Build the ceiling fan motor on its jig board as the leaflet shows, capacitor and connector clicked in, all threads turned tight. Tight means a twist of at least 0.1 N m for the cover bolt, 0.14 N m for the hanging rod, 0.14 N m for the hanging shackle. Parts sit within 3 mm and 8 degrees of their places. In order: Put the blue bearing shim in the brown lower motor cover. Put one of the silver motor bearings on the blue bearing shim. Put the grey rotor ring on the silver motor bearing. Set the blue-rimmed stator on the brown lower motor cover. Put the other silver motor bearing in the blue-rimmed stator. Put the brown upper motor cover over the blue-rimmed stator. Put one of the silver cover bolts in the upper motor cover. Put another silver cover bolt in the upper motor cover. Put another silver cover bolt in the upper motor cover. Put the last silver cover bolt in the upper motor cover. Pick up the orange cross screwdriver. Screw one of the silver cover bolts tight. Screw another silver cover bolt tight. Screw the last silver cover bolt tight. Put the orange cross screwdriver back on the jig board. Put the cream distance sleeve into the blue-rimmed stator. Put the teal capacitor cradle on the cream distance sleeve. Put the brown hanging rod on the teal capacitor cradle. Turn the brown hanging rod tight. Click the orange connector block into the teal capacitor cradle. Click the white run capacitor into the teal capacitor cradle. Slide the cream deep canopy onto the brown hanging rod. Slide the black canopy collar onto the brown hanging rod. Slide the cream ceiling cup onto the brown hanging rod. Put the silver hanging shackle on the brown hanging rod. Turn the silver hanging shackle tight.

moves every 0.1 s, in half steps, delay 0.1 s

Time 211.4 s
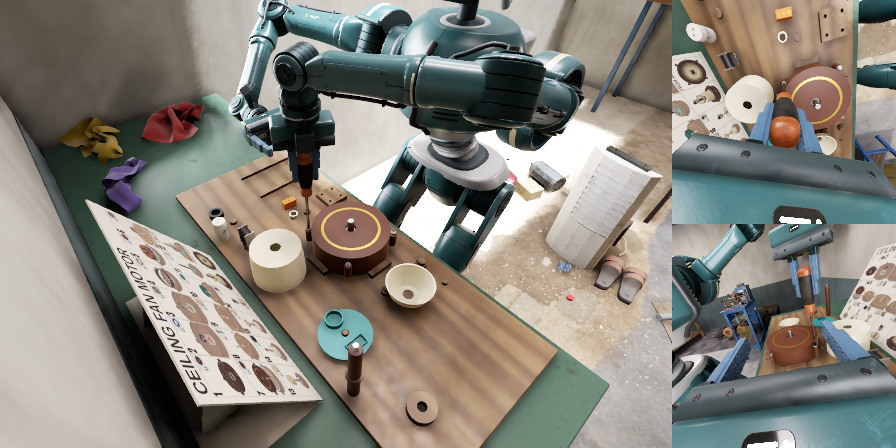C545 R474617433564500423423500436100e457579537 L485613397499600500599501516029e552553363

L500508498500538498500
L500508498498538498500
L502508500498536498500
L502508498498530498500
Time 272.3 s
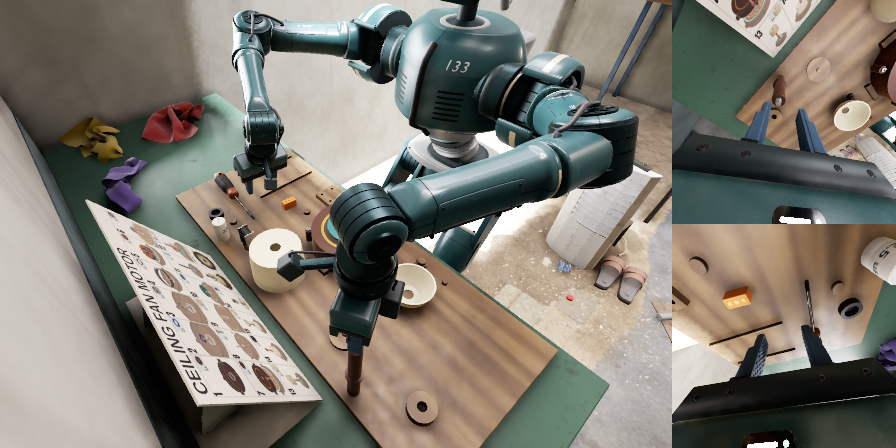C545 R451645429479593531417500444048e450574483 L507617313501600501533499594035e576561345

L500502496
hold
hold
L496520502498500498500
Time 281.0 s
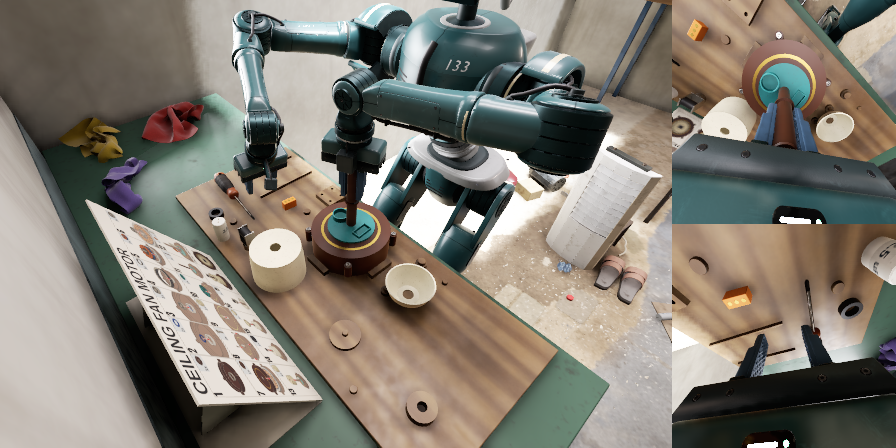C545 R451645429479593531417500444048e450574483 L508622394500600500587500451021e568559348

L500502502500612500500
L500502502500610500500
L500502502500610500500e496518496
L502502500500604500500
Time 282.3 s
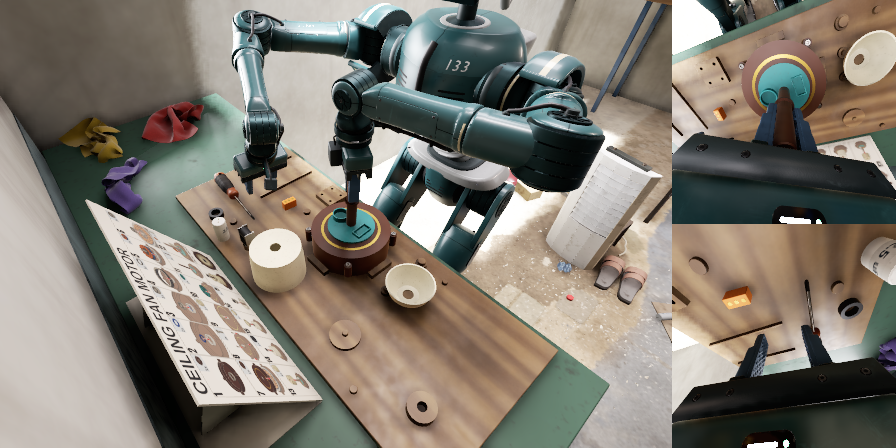C545 R451645429479593531417500444048e450574483 L508622394500600501526501403021e568565347

L500498500502388500500e504478506
L500496500502388500500
L500496500502390500500
L500496500502390500500e504476508
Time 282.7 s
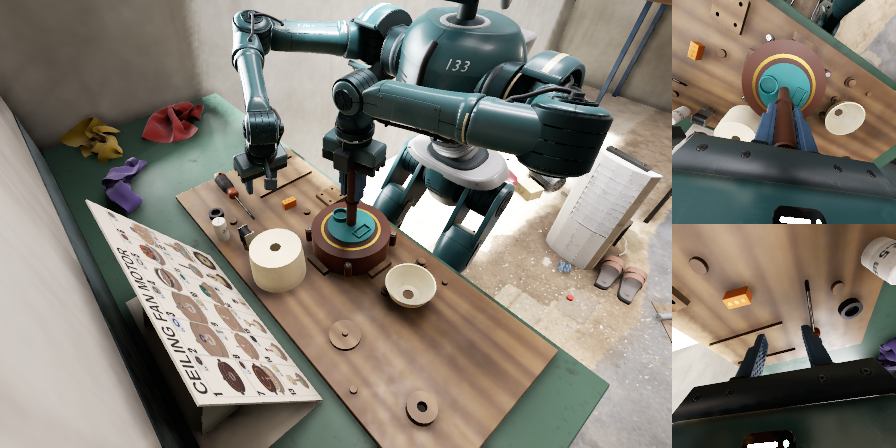C545 R451645429479593531417500444048e450574483 L508622394500600501588500452021e568560348

L500496500502390500500
L498496502502388500500
L498496500502388502500
L498496500500388502500e504470514
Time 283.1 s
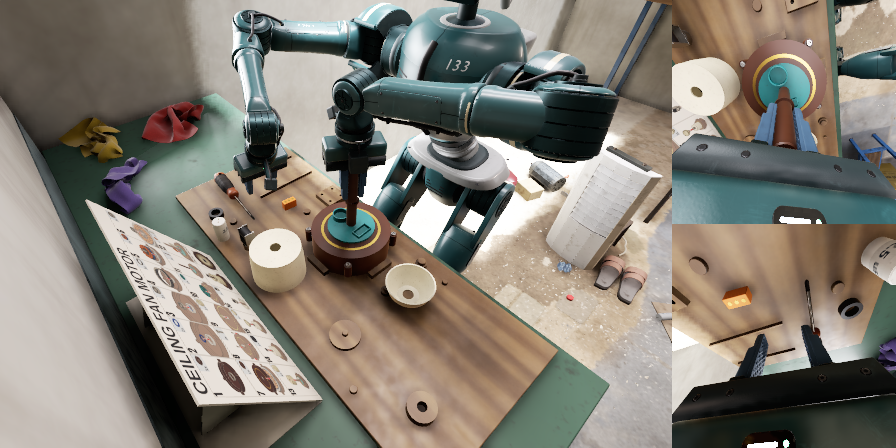C545 R451645429479593531417500444048e450574483 L508622394500600500596500529021e569556350

L500496500500388502500
L500496500500388502500
L500494500500390502500e504470516
L498494500500390500500
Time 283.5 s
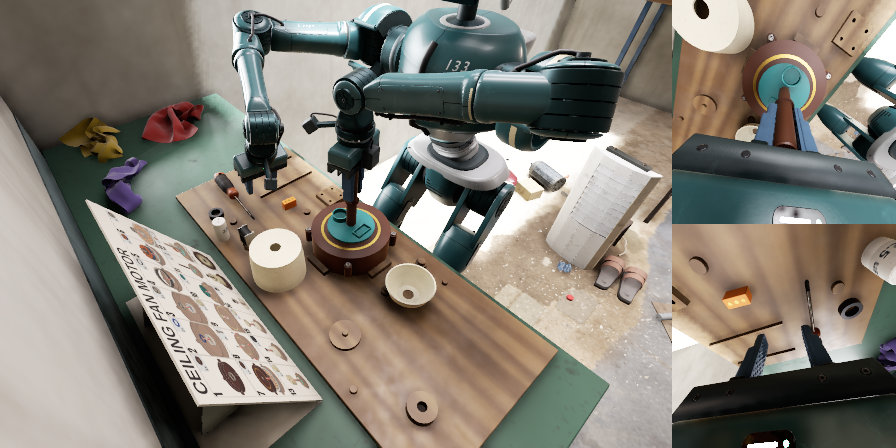C545 R451645429479593531417500444048e450574483 L508622394500600500546500589021e569551352

L498494500500390500500
L500494500500388500500e502466522
L500494500500388502500
L500494500500388500500
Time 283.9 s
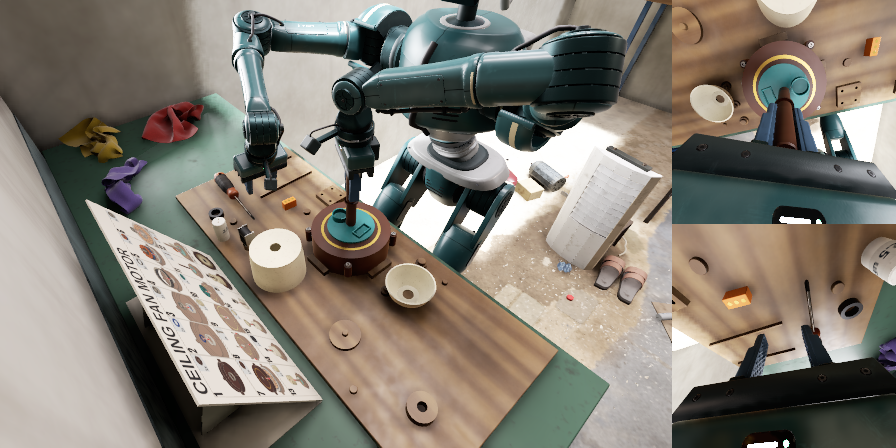C545 R451645429479593531417500444048e450574483 L508622394500600500469500595021e569545356

L500494500500390500500
L500494500500390500500e500462532
L500492502500388500500
L500492502500390500500
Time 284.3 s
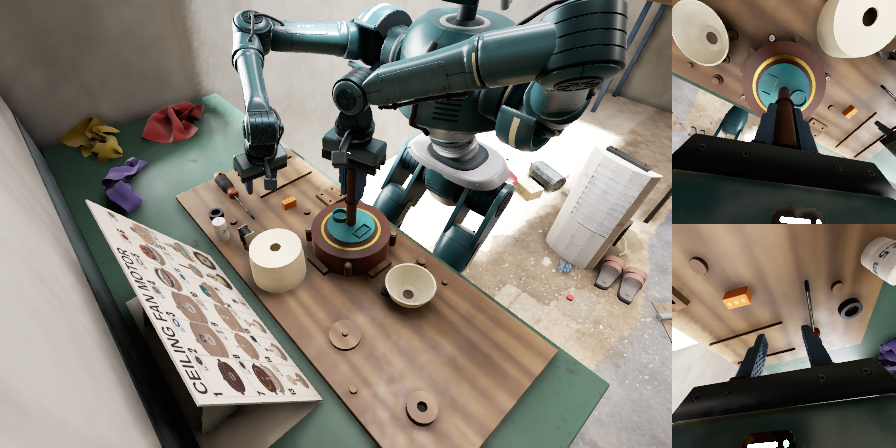C545 R451645429479593531417500444048e450574483 L508622394500600500410500543021e570538361

L500492502502390498500
L500492502502396500500
L500492502500432500500
L500492500500474500500
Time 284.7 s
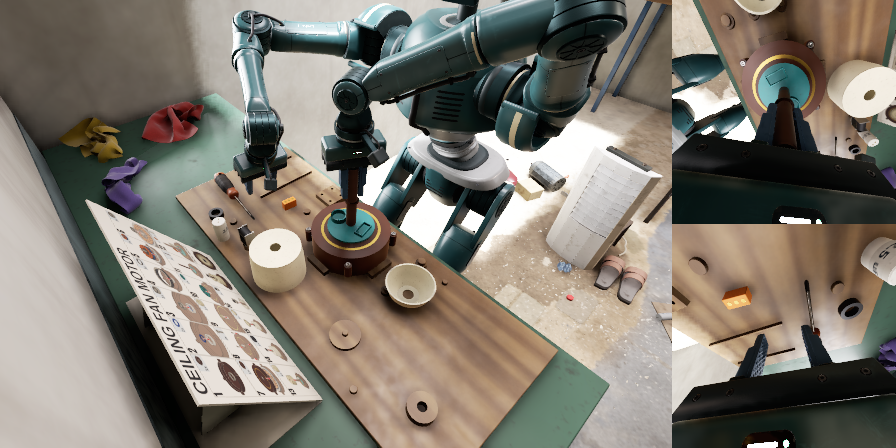C545 R451646429479593531417500444048e450574483 L508622394501600500404501470021e569531368

hold
L500492500
L500490502
L500478502
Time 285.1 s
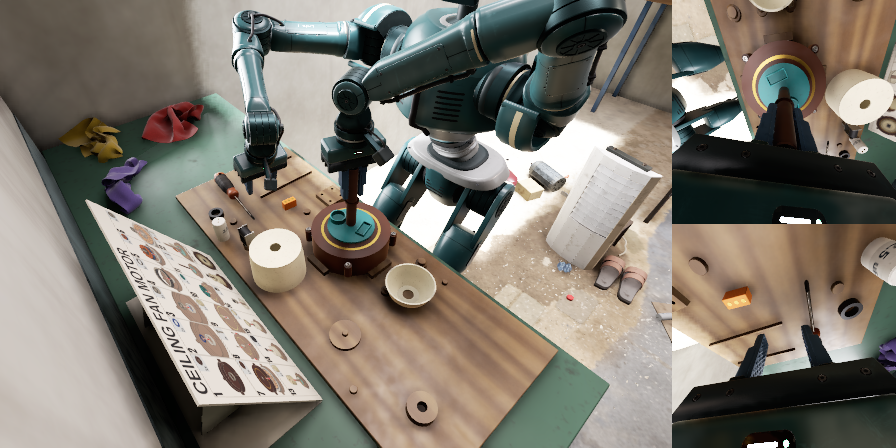C545 R451646429479593531417500444048e450574483 L508622394501600500406501466021e569531369

L500468504500500502500
L500468502
hold
hold
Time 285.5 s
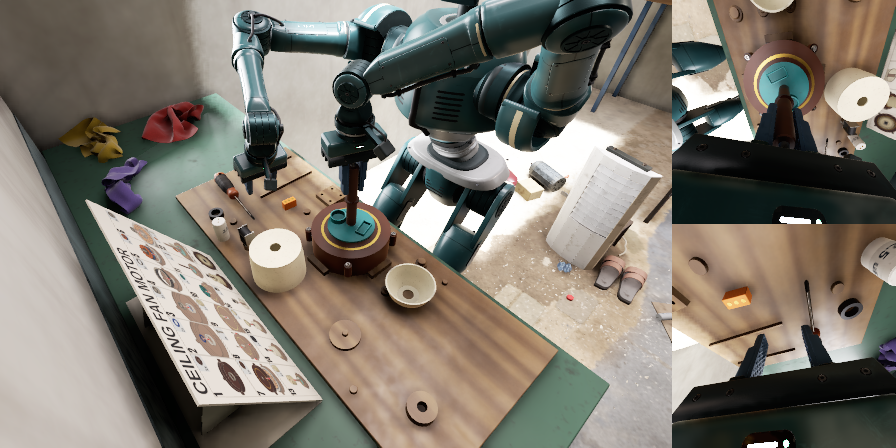C545 R451646429479593531417500444048e450574483 L508619394501600500406501466021e571530369

hold
L498484502
L498480502
L498480502
L500502502500500500500
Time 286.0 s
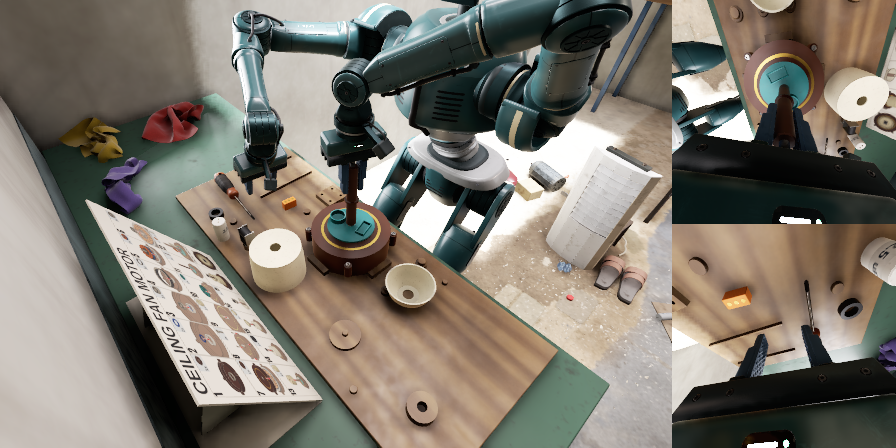C545 R451646429479593531417500444048e450574483 L508618394501600500406501466021e571530369

hold
hold
hold
hold
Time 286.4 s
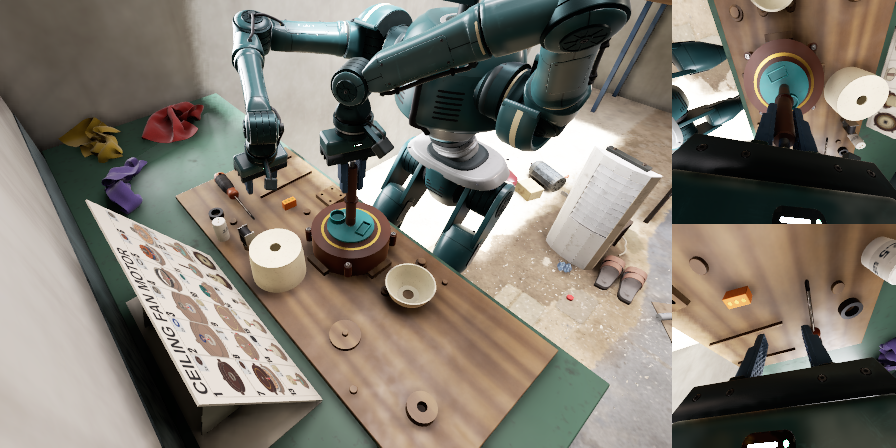C545 R451646429479593531417500444048e450574483 L508619395501600500406501466021e570530369

hold
L502496500498500502500
L502494500
hold
L500492500
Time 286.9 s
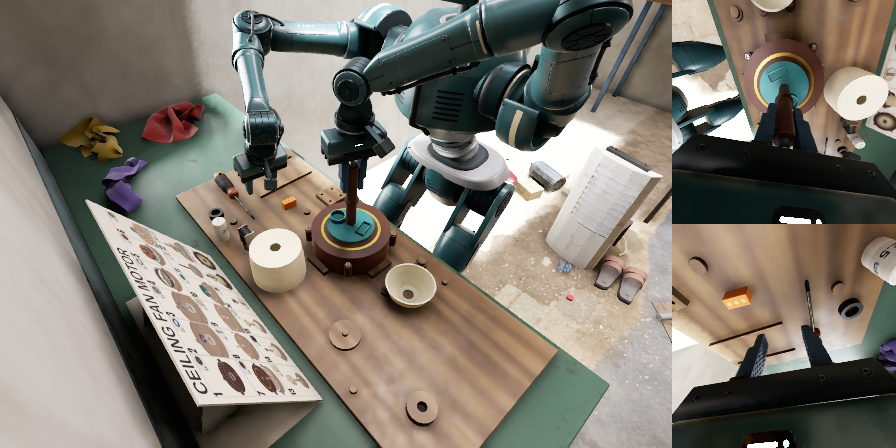C545 R451646429479593531417500444048e450574483 L508619395500600500406500466021e571529369

hold
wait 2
L498488500500500500500
L498490500500500498500
L500498502500500500500
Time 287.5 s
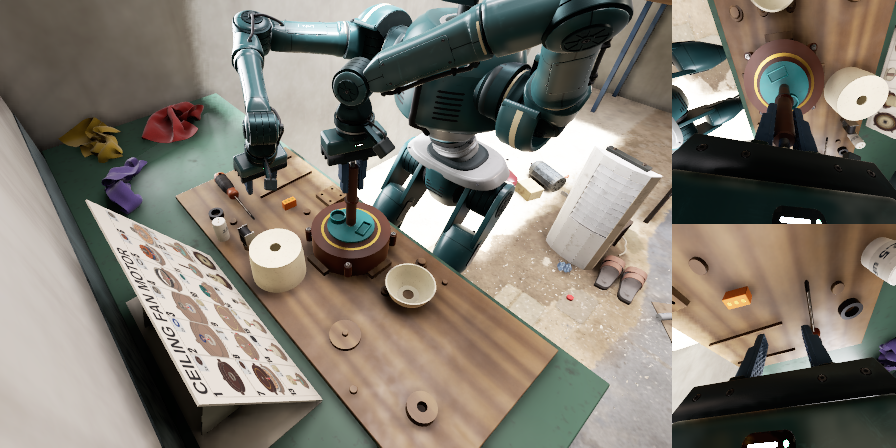C545 R451646429479593531417500444048e450574483 L508618394501600500406501466021e571530369

L500498502
hold
hold
hold
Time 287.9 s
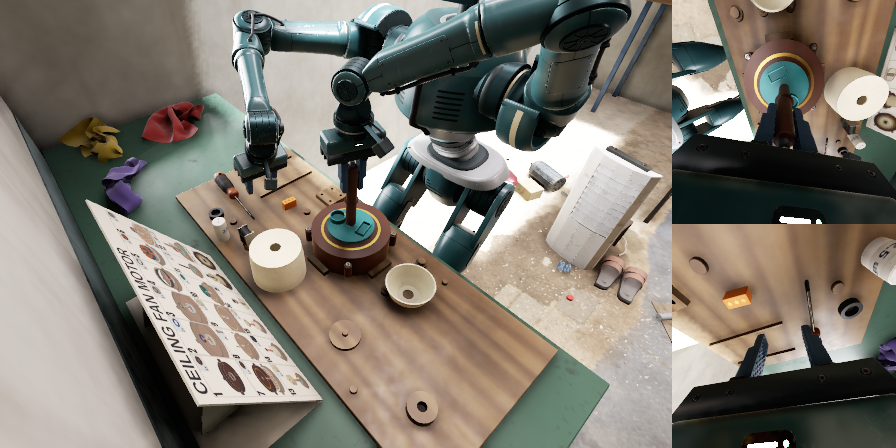C545 R451645429479593531417500444048e450574483 L508619395501600500406501466021e570530369

hold
L500494500
L500490500500502502500
hold
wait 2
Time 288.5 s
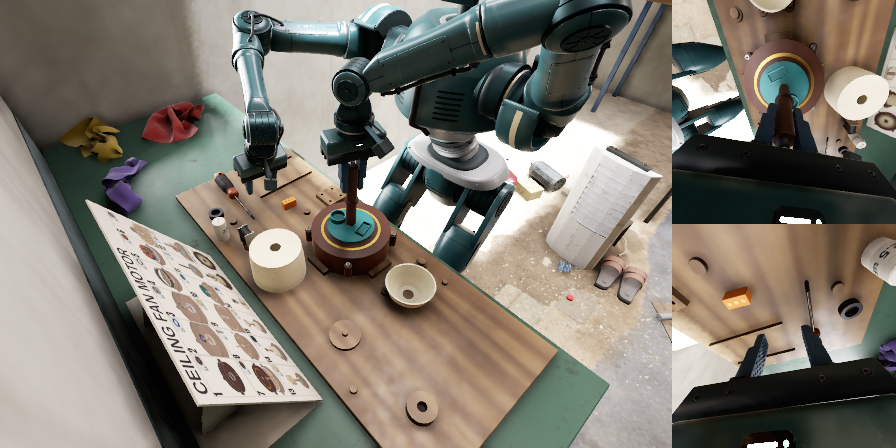C545 R451646429479593531417500444048e450574483 L508619395501600500406501466021e571530369

L498486502
L498482502500500500500
L498484500
L500498502
hold
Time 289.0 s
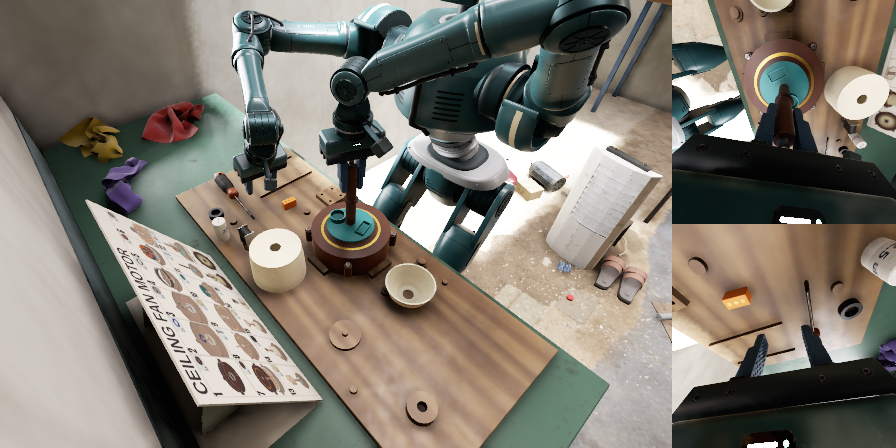C545 R451646429479593531417500444048e450574483 L508618395501600501406501466021e570530369

hold
L500496500
hold
hold
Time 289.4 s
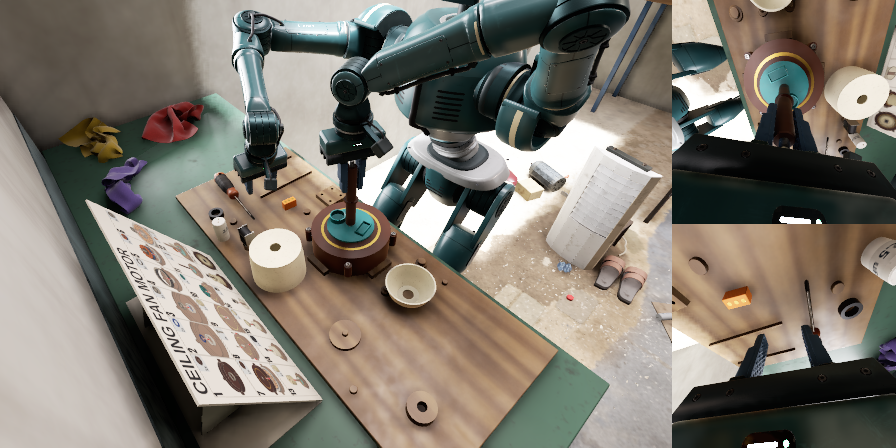C545 R451646429479593531417500444048e450574483 L508619395501600500406501466021e570530369

L502492500500498502500
L502488500
L502488500498498502500
hold
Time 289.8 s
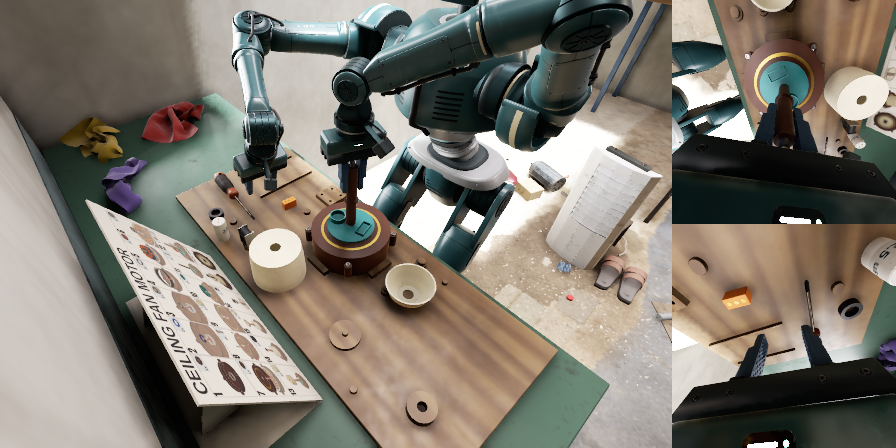C545 R451646429479593531417500444048e450574483 L508618395500600501406501466021e571530369

hold
hold
L500490500500500500500
L498488500
L496492502502500500500
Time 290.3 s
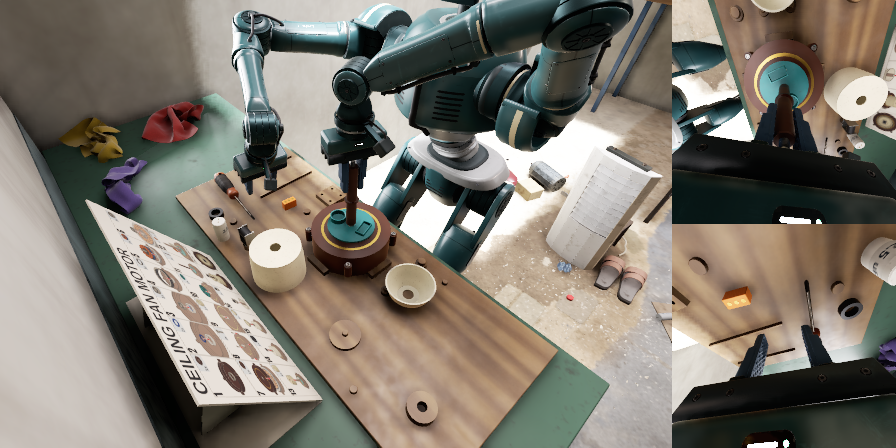C545 R451646429479593531417500444048e450574483 L508618395501600500406501465021e571529369

L498496502
L500500502
L500504502
L500508500
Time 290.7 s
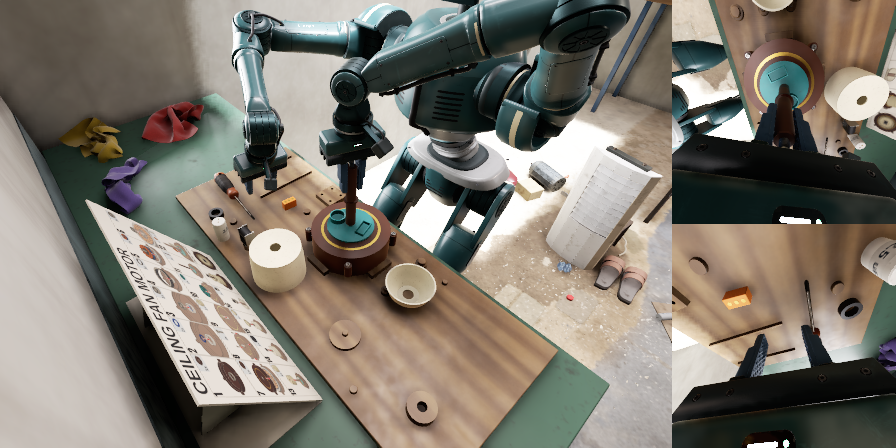C545 R451645429479593531417500444048e450574483 L508619395501600501406501465021e570530369

L500500500500500500500
hold
hold
hold
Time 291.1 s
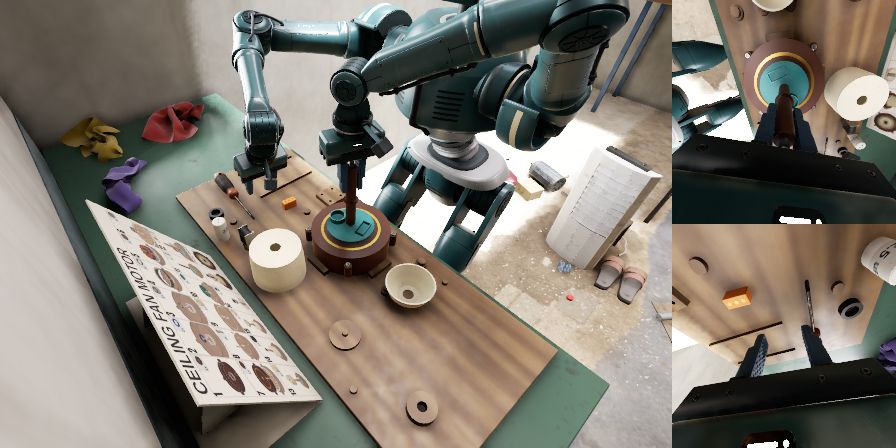C545 R451646429479593531417500444048e450574483 L507619395501600501406501465021e570530369

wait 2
L500498500
L500496500500502502500
L502492500500502504500
hold
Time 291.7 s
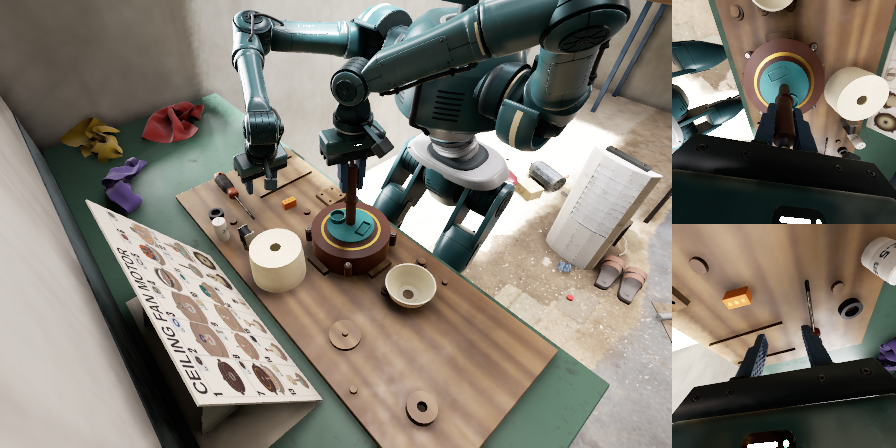C545 R451646429479593531417500444048e450574483 L508619395501600501406501466021e570530369

hold
hold
L498496500
L500500500498500502510
L500500500498500502509
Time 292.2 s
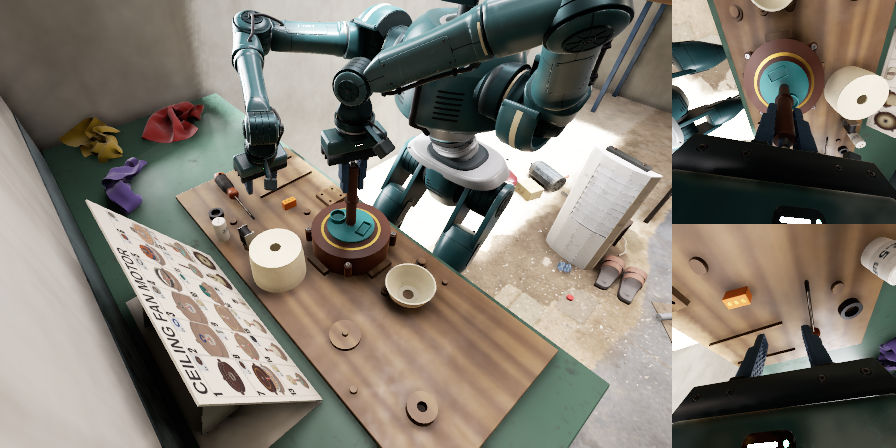C545 R451645429479593531417500444048e450574483 L508619395500600501406501466021e571530369

L500502500500500500500
hold
hold
L502500500
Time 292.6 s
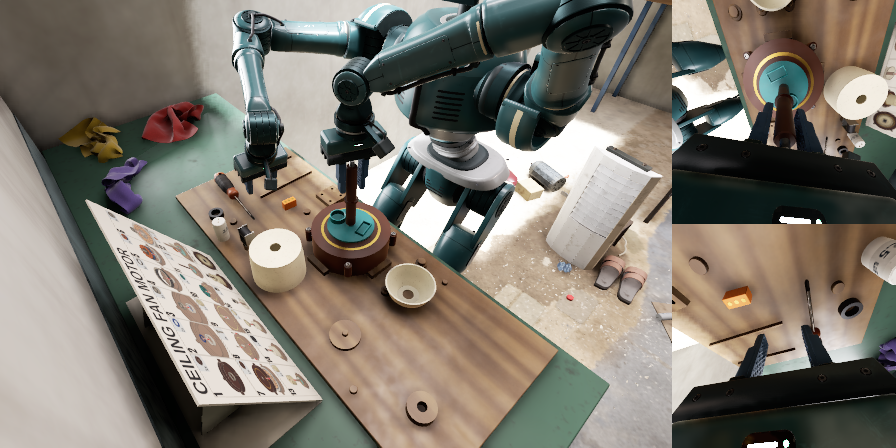C545 R451646429479593531417500444048e450574483 L508619395500600500406500466030e571530369

hold
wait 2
L498500500
L498500500498496500500
L498500500500476500500
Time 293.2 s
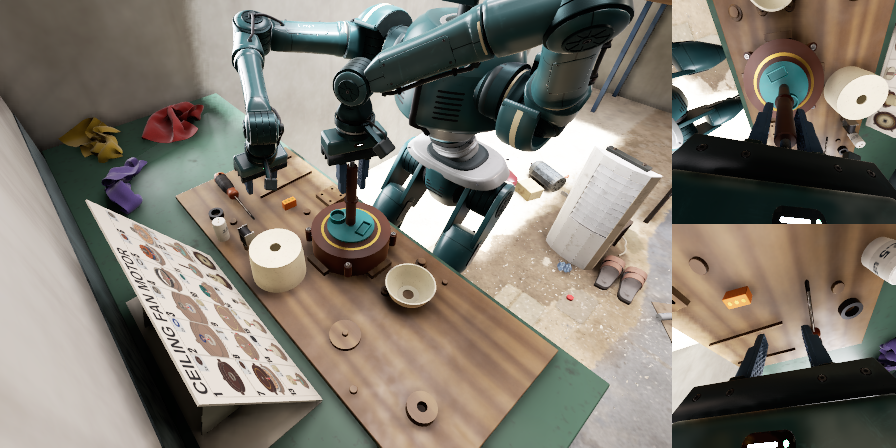C545 R451646429479593531417500444048e450574483 L508619395500600500406500466030e571530369

L498500500500452500500
L500500500500440500500
L500500500500442500500
L500500500502462500500
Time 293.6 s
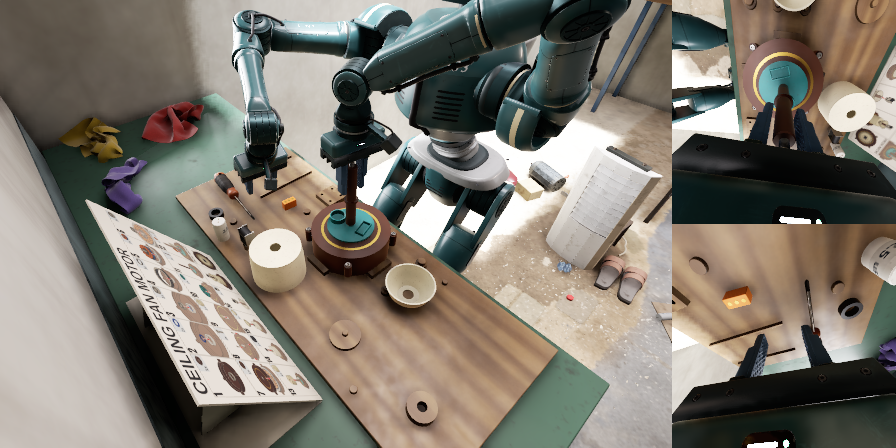C545 R451645429479593531417500444048e450574483 L507619395500600500419500441030e570527373

hold
hold
L500498500500502500487
hold
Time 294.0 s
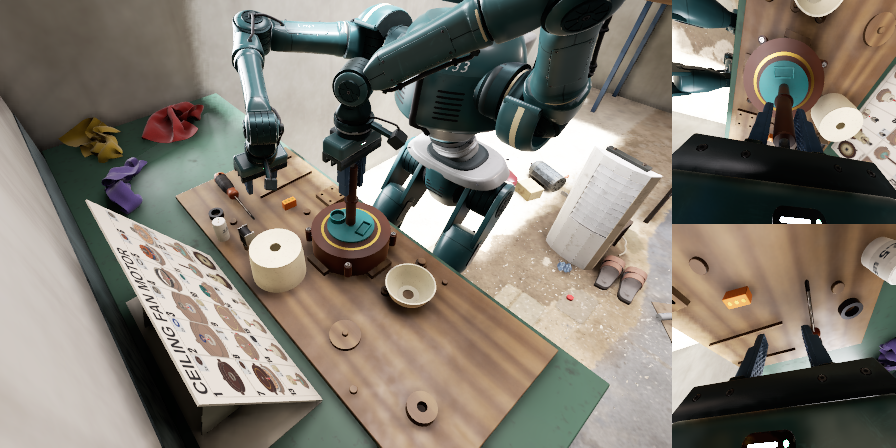C545 R451645429479593531417500444048e450574483 L507619394500600500431500428030e570526374

hold
hold
L500500498498506500500
L500502500498544500495
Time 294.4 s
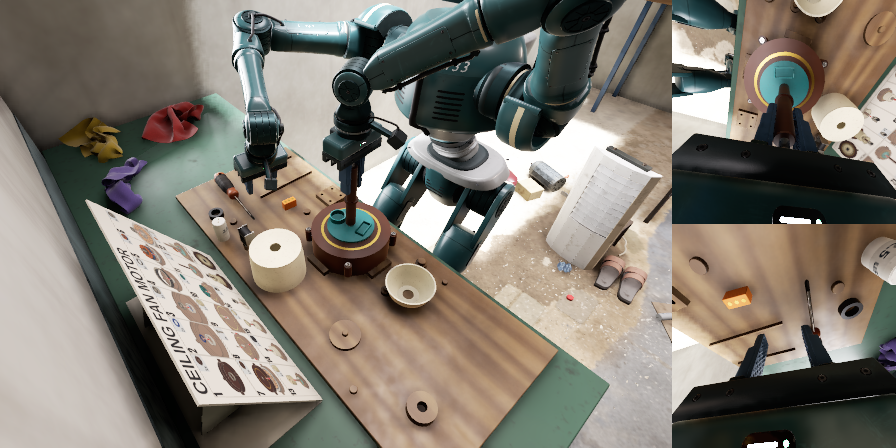C545 R451645429479593531417500444048e450574483 L508619395500600500430500429022e570526374

L500502498498586502500
L500502498498608502500
L500502498498610502500
L498502498498614502500
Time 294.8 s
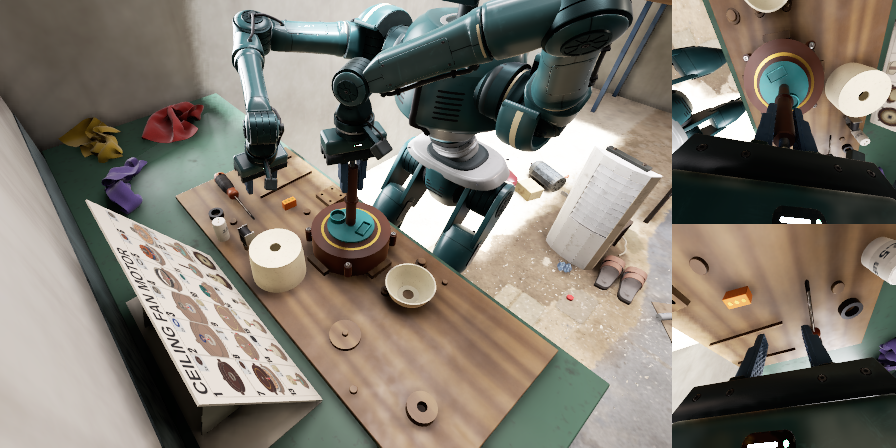C545 R451645429479593531417500444048e450574483 L508619395501600501402501481021e570530368

L498502498498612502500
L498502498498612504500
L498502500498612504500e502528474
L498504500500612504500
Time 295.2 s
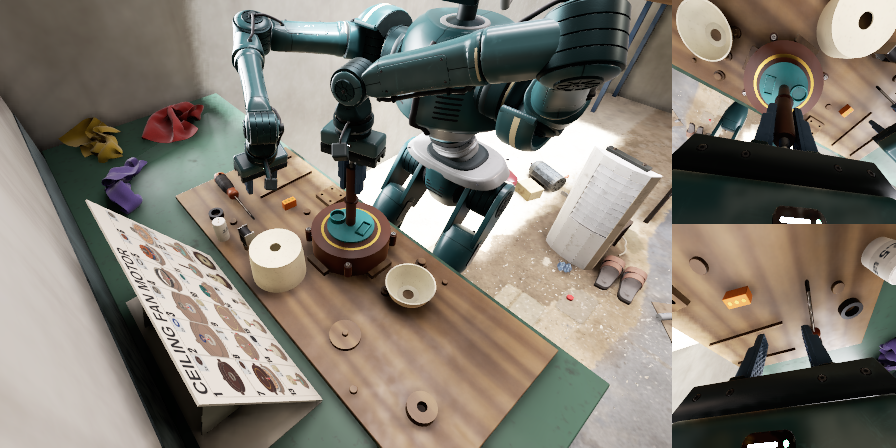C545 R451645429479593531417500444048e450574483 L508619394501600500418501558021e570538361

L498504500500612502500
L498504500500612502500
L498504500500612502500e500530478
L500504500500612502500
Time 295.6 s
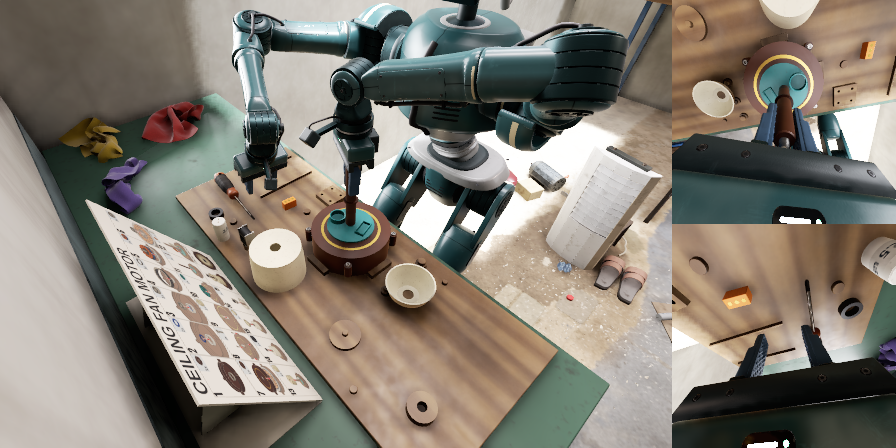C545 R451645429479593531417500444048e450574483 L508618394501600499486501599021e569544356

L500504500500612502500
L500504500500612500500
L500504500500612500500e496526488
L500504500500612500500
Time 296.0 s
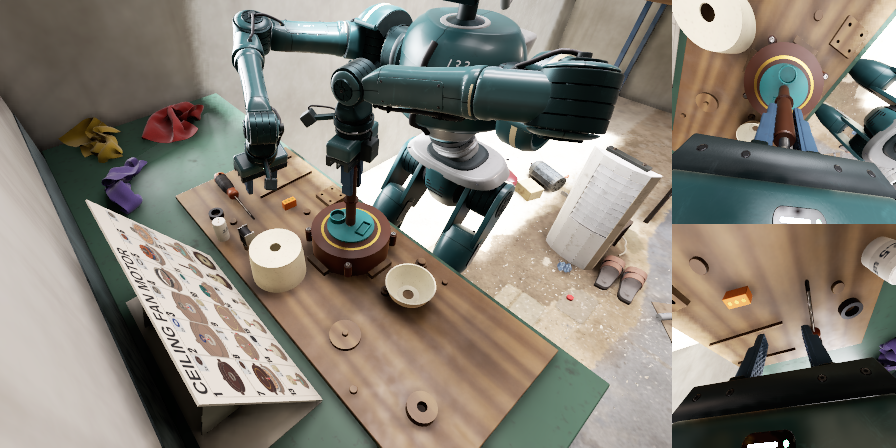C545 R451645429479593531417500444048e450574483 L508618395500600500562500579021e569551352

L500504500500610500500
L500504500498612500500e496524490
L500504500498612502500
L500504500498612502500
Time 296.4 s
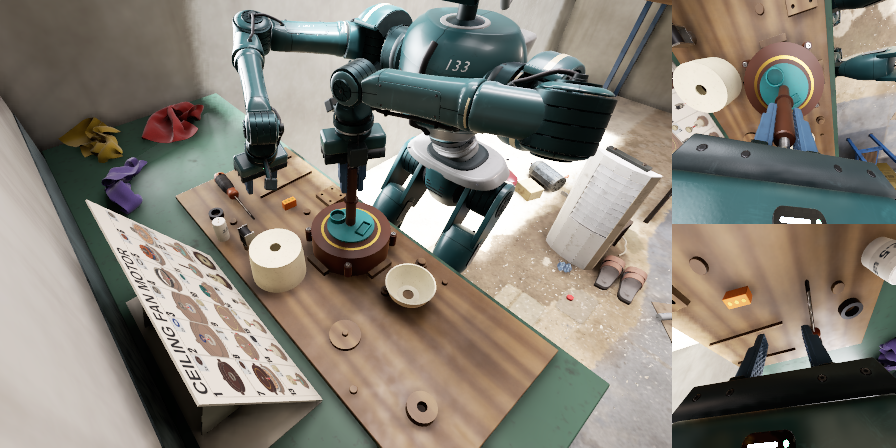C545 R451645429479593531417500444048e450574483 L508618395501600500599499510021e568556350

L500504498498612502500e498520492
L500504498498612500500
L500504500498612502500
L500506500500612500500
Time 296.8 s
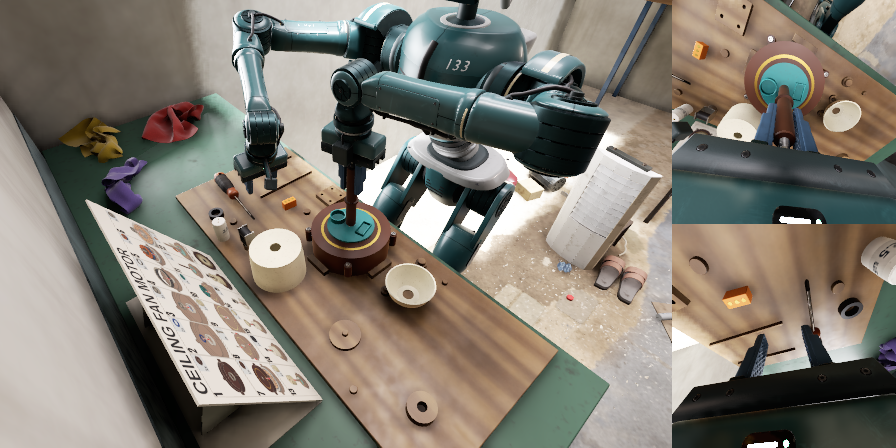C545 R451645429479593531417500444048e450574483 L508618394500600500577500436021e568560348

L500506500500612500500e498518496
L500506500500614500500
L500506500498606502500
L500506500500566502500
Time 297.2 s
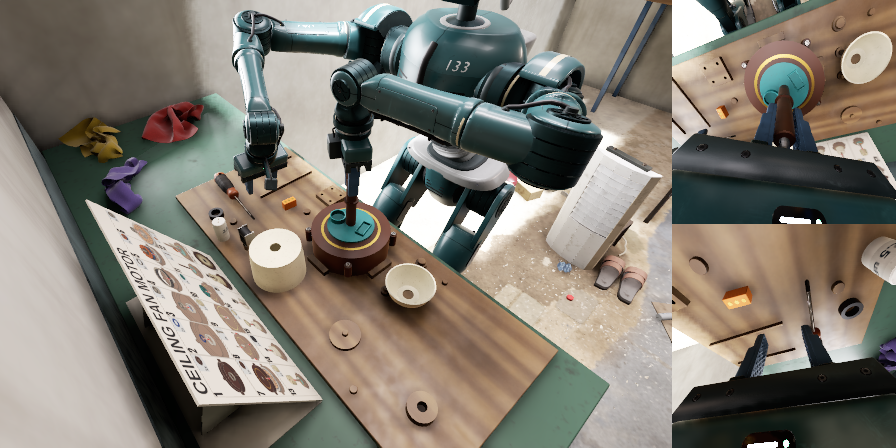C545 R451645429479593531417500444048e450574483 L507618394500600500506500400021e567564348

L502506500500526500500
hold
hold
L502506500500498500510
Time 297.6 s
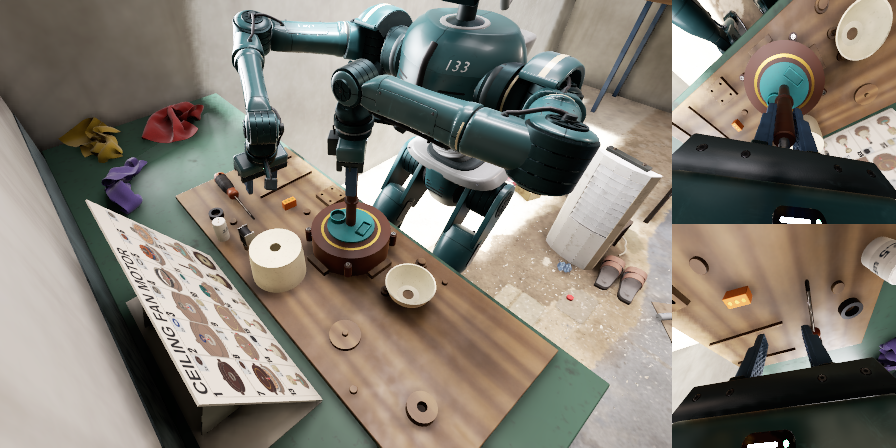C545 R451645429479593531417500444048e450574483 L507618395500600500486500401021e567566347

L502506500500492500509
L502506500500454498500
L502502500500414498500e502480504
L500500500500392500500
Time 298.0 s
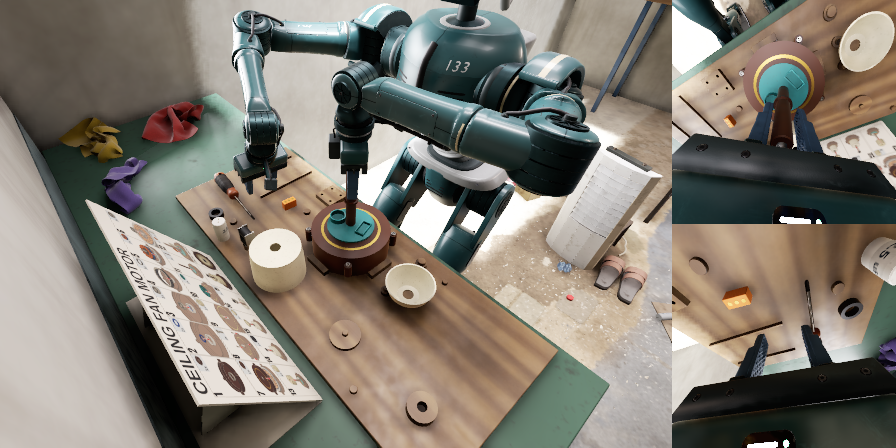C545 R451645429479593531417500444048e450574483 L508619394500600500507500400030e567566347

L500500500500388500500
L500500502502390500500
L500500502502388500500e506476506
L500500500502388500500
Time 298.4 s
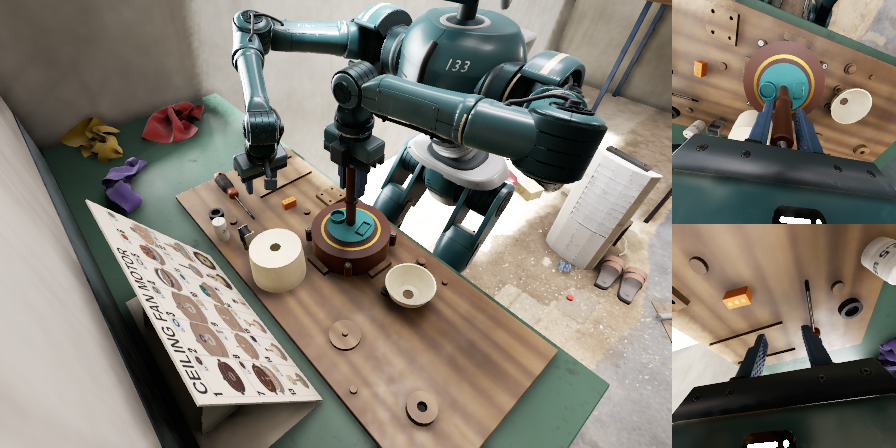C545 R451646429479593531417500444048e450574483 L508619395500600500577500436030e567562348

L500498500502388500500
L500498500502390500500
L500500500500388500500e504474510
L500500500500386498500
